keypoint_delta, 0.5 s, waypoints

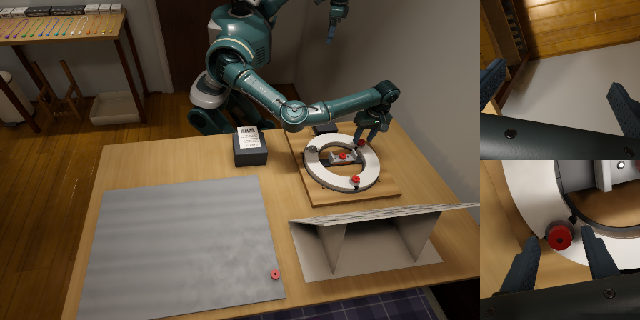R 471 714 723, 0 100 0, -99 0 -15, 45. L 395 526 1170, 0 100 0, 27 0 96, 110. Base. Camera 792, 1 76 65, 100 -1 0

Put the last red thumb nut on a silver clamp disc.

R450478484500500492501499487 B500500500
